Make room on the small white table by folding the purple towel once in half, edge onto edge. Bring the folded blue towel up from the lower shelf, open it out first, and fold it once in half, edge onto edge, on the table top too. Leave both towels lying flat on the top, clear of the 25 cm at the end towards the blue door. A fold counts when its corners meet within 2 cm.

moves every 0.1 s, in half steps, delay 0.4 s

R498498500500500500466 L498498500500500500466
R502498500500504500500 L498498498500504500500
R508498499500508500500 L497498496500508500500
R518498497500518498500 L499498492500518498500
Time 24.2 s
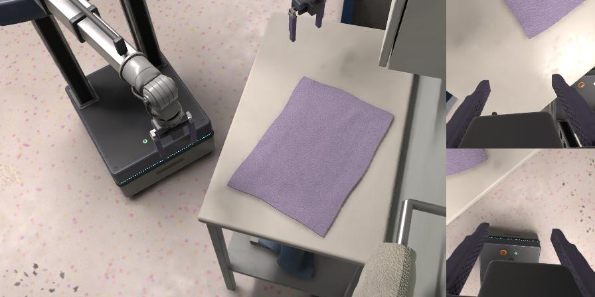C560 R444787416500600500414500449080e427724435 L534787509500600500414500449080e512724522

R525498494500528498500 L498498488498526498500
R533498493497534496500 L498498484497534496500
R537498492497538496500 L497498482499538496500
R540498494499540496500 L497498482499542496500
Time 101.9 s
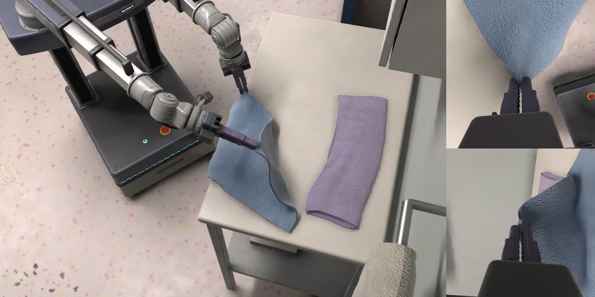C560 R489781413589536471466593511003e414758451 L485820486517598494403515483003e459758512

R403564531511500535500 L473502549507524505500
R413568527512502537500 L481502535507522507500
R425568525512500539500 L488502526507518509500
R437566522512500539500 L489502522508516511500
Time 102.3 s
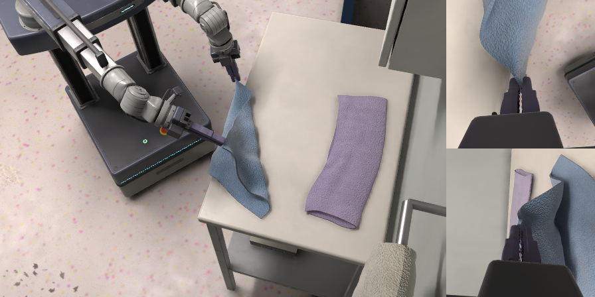C560 R468788420584548473455588514003e399758457 L479820498518598494402518502003e452758523

R442562519512500541500 L489502522506514511500
R450556516512500539500 L489502524506512513500
R454552515514500538500 L488500526506510513500
R460546514514500538500 L488500526506510515500
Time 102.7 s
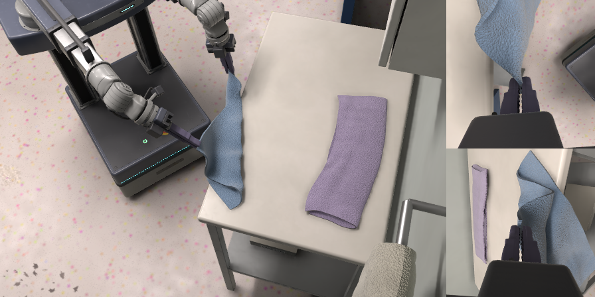C560 R452801426570568478435573521003e393758460 L475821505513599496402513516003e452758527

R464542514512500539500 L484498529504508516500
R467536511512500539500 L484498529505506518500
R471530508512500539500 L482496529505506518500
R475524508512500539500 L482496529505506518500
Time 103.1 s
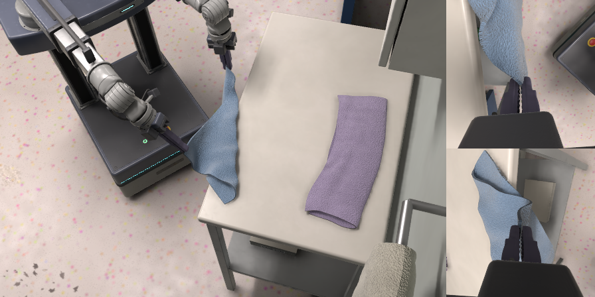C560 R442812429550585484419552526003e396758458 L473821510504600499403504524003e455758529

R479518507512500539500 L480494529505504518500
R481512507512500537500 L480494529505502518500
R484506504511500531500 L481492525504502516500
R490502503507500521500 L487494518504502512500
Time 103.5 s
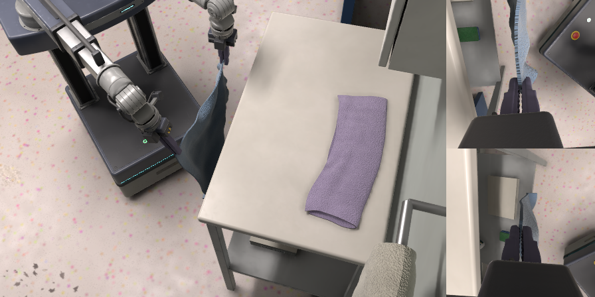C560 R437818431530595490410531529003e402758456 L471821515494600502404494528003e457758531

R494500503504500514500 L490494512503500508500
R498498500503500508500
R498498500 L498498502500500502500
L500498500
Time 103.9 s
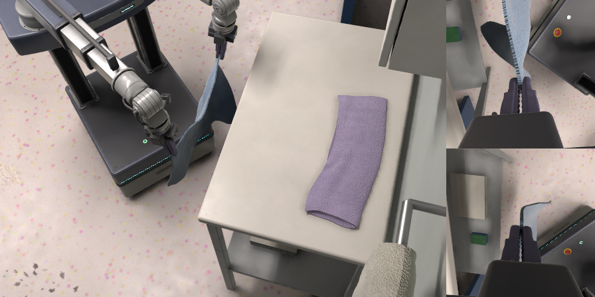C560 R433821432504600498405505531003e414758451 L467820520482598505406481530003e460758534

hold
R500498500
hold
hold
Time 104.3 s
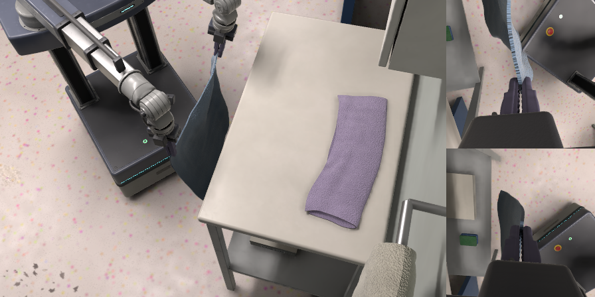C560 R433821432500600500405499531003e416758450 L466820521480598506407479530003e460758535

R508498497498500498500 L508500497497500496500
R519498493497500494500 L521502493497500490500
R539498488496500488500 L542506486493500481500
R556496484495500482500 L560506479492500471500
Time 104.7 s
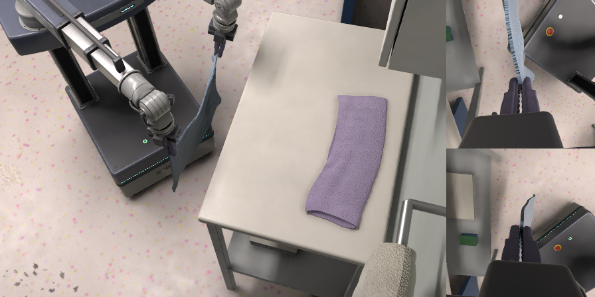C560 R432821432500600500405500531003e416758450 L466820521479598506407479530003e460758535

R571494477493500481500 L571504477489500465500
R577492476493500479500 L575500477488500463500
R585490473493500479500 L580494478488500461500
R591488470492500477500 L582488480488500461500
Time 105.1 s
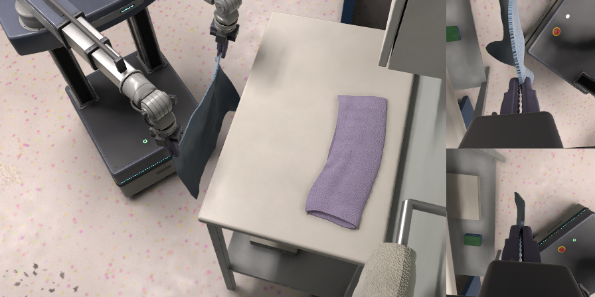C560 R437821430505600499405505531003e418758449 L471821520488599503406487530003e461758534

R596486467492500477500 L579484486489500465500
R600484469492500477500 L577482490489500469500
R600484469493500479500 L583480486492500473500
R602484469493500481500 L590480478492500475500
